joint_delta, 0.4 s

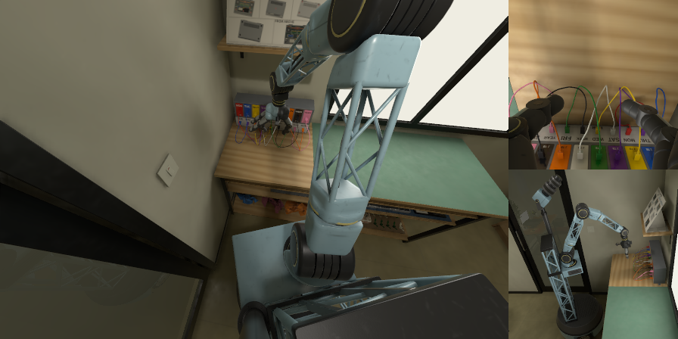R joints 16 24 13 111 -9 41 -67, 679 -67 995, 9 -2 -100, 36 93 1, 80, tips 0 -53 176, 30 125 157, 0 50 177, -30 125 157. Torso joints 484. Base. Camera 11 188 1625, 56 -12 -82, -21 -98 0

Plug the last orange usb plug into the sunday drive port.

R467460513529511537544533t500482500i500500500m500518501r500500500 B500500500
